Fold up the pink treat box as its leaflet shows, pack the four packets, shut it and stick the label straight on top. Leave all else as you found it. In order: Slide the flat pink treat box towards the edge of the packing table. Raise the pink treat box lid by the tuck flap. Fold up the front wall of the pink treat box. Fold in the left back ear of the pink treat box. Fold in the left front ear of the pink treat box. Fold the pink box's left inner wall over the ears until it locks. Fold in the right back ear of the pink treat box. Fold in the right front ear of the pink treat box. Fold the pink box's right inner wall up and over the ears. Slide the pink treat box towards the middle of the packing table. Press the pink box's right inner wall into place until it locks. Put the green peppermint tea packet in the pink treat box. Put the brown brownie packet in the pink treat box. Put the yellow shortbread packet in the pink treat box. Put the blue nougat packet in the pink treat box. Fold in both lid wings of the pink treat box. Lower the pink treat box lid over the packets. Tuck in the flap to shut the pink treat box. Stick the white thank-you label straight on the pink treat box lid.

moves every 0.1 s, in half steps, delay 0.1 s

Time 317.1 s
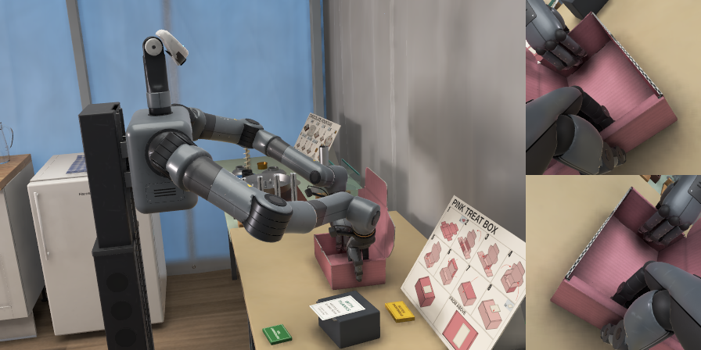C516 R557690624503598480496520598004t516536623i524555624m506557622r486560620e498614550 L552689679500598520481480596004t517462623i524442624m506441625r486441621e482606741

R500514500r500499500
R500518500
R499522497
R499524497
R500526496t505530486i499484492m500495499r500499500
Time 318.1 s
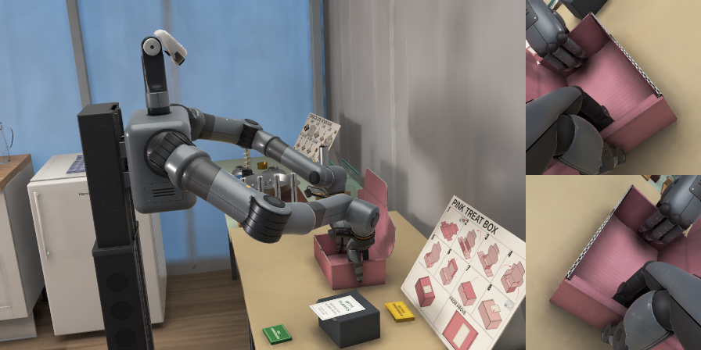C516 R557691625504598481497520598004t516534623i524553623m506556622r486559620e498615550 L552689679501598520481480596004t517462623i524442624m506441625r486441621e482607741

Lt500501500i500499500m500499500r500499500
L504498501t500501500i500498500m500498500r500498500
L504498501t500501499i500498499m500498499r500497500
L506494500t500502500i500498500m500497500r500497500
L506476500t501510499i501492500m500493499r499492500
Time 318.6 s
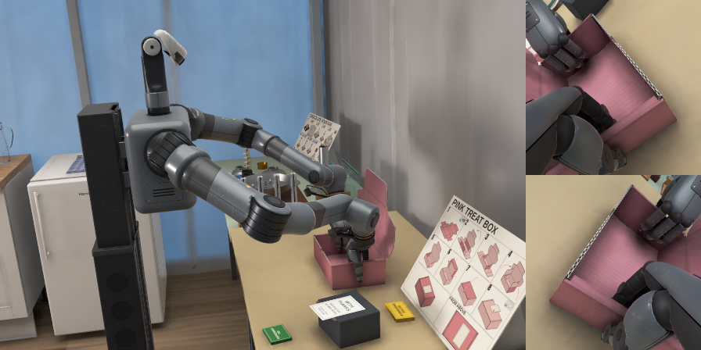C516 R557691625504598481497520598004t516534623i524553623m506556622r486559620e498615550 L551688679500598521481480596010t516466624i525440624m506438625r486438621e482606742

L504456500t501514500i501487501m500488500r499490500
L503438499t500517500i502483500m500486500r499485500
L500428494498498499500m500489500
L488442474496492499500t500507500i501495500
L473462452493484495500i500499500
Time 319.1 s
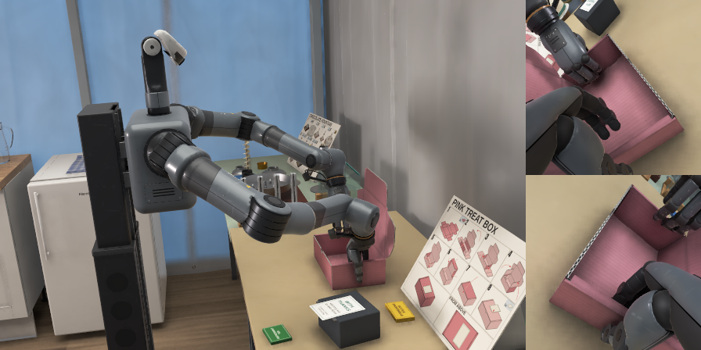C516 R557691625504598481497520598004t515534623i524553623m506556622r486559620e498615550 L551673678501598520479481596046t516484624i526421624m506422625r485421621e481600745

L461474432490476492500e487490517
L455480421489470489500e487504512
L457488416485466488500
L461494415481460487500
L469502422482456485500
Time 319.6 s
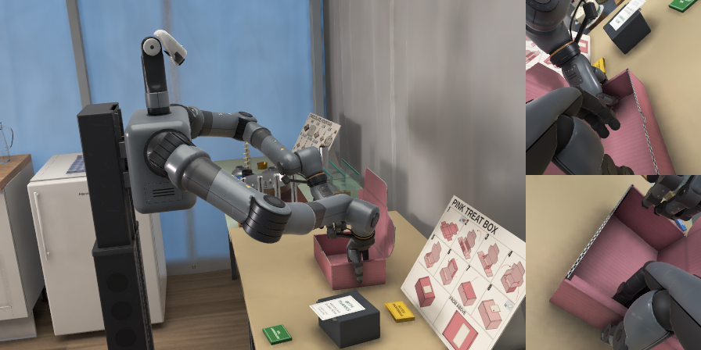C516 R557691625504598481497520598004t515534623i524553623m506556622r486559620e498615550 L538667656508599509450496586048t517486624i526421625m506421625r484420621e477604748

L479510430481456482500
L487514433481454482500
L488514436480454484500
L488516436483454483500
L485516437483454483500
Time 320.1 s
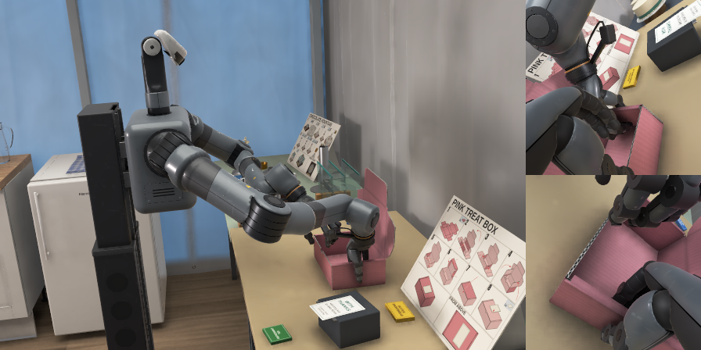C516 R557691625504598481497520598004t515534623i524553623m506556622r486559620e498615550 L533668639520598499422517560048t517486624i526421625m506421625r484420621e472624740

L486516435483454483500e476574421
L488516436483456483500e480562416
L495516445484462486500
L505518457487468489500
L518522470491476490500
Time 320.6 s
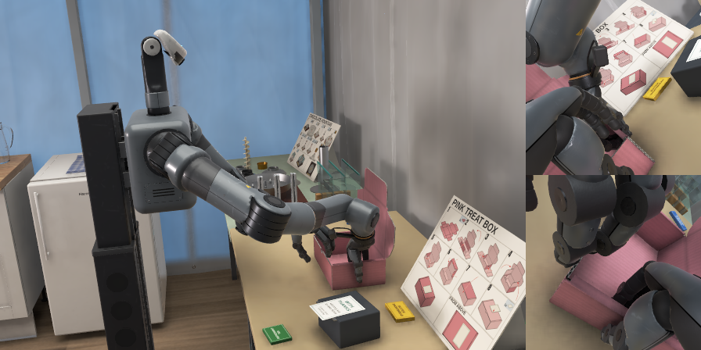C516 R557691625504598481497520598004t515534623i524553623m506556622r486559620e498615550 L531672621537593495409537519048t517486624i526421625m506421625r484420621e466645715

L527522480494482493500
L521516491497492497500
L510508497498498499500
hold
L506502502500500500500
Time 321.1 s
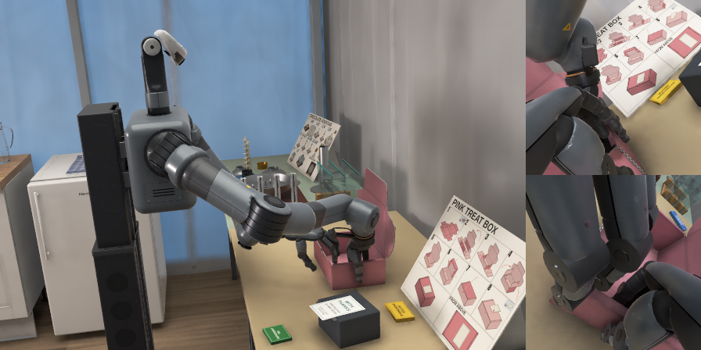C516 R557691625504598481497520598004t515534623i524553623m506556622r486559620e498615550 L534675619540591495409540510048t517486624i526421625m506421625r484420621e465647710

Rt505527489i499486495m500496499r500499500
Rt504521492i499490496m500498500 L505506504502504507500
Rt503518494i499492497m500499500r500500501 L506512507502510511500
Rt503515495i499493497 L507512509501512513500
Rt503513496i500494498m500500501 L505510508501510513500
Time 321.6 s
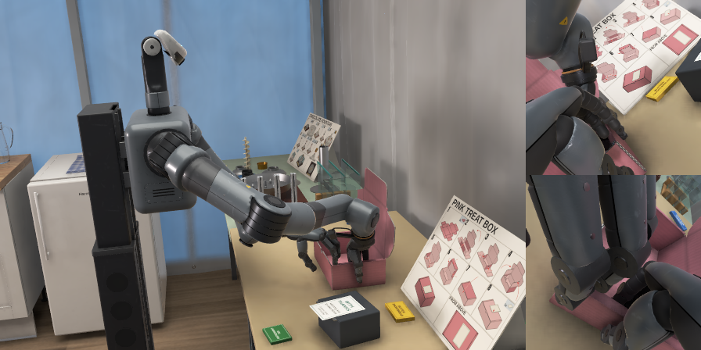C516 R557691625504598480496520598004t515534623i524554623m506557623r486559621e498615550 L534677620535593495408536515048t517486624i526421625m506421625r484420621e465646711

Rt503511497i500495499r500499500 L502506505501506509500
Rt502510497i500496499
Rt502509498
Rt502508498 Lm500501500
Rt501506499i500497499 L503500499t500503500i500497500m500498500r500498500
Rt500502500i500499500m500500499 L503484499t500508500i501492500m500492500r499492500
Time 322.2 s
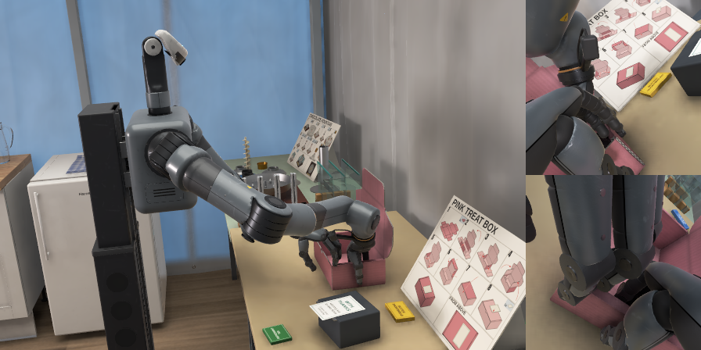C516 R557693625504598480496520598006t516533623i524554624m506558624r486559621e498616551 L534677621530595494407531518049t517486624i526421625m506420624r484420621e466646713

R500506496t500500499i500501500m500501500r500501500 L501466503t500510500i501490500m500488500r499490500e511490504
Rt500499499i500501500m500502500r500502500 L490464515t500508500m500492500
R499500497t500499500i500502500m500502501r500503500 L479472535m500497500
R497496501t500498500i500503500m500503500r500503500 L471484566
R497492501t500495500i501508500m500506500r499506500 L472490592500498500500i500499500e461492582
